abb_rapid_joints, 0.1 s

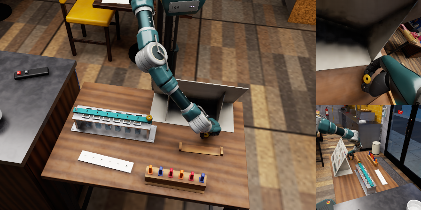R joints 66 4 -120 45 -38 51 75, 494 78 17, -1 0 -100, -50 87 0, 23, tips 15 26 125, 24 64 126, 7 65 126, -10 40 66, -21 39 59. Torso joints 878. Base. Camera 1197 -329 1099, -64 15 -75, 19 98 4
MoveAbsJ [66.2,3.7,-120.0,44.6,-37.9,51.4,75.0], vmax, fine, tool0;
g_MoveTo 23.3;
Set_thumb [15.1,26.4,124.8];
Set_index [23.9,64.4,125.7];
Set_middle [6.6,64.9,126.1];
Set_ring [-9.9,40.2,65.8];
Set_little [-21.3,38.7,59.2];
Set_torso [877.9];
Set_base [0.0,0.0,0.0];

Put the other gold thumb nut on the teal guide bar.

MoveAbsJ [66.3,3.7,-120.0,44.6,-37.9,51.4,75.1], vmax, fine, tool0;
g_MoveTo 7.6;
Set_thumb [15.2,28.6,124.1];
Set_index [23.8,60.0,125.6];
Set_middle [6.6,63.3,125.2];
Set_ring [-9.9,40.2,65.1];
Set_little [-21.1,38.6,59.0];
